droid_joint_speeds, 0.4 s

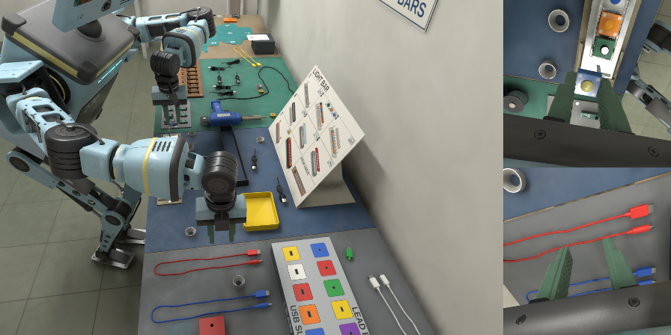R joints 134 44 -108 52 -78 86 -99, 645 -458 92, 0 -1 -100, 96 27 0, 36. L joints 133 14 -94 117 -82 85 28, 371 1 98, 0 0 -100, -96 -27 0, 25. Torso joints 304. Base. Camera 765 -957 770, -8 75 -66, 99 15 4

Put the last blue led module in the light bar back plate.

[0.01, 0.00, 0.00, 0.02, 0.00, 0.00, 0.01, 0.67, 0.00, 0.01, 0.00, 0.01, 0.00, 0.00, 0.00, 0.82, 0.000, 0.059, -0.135, 0.057]
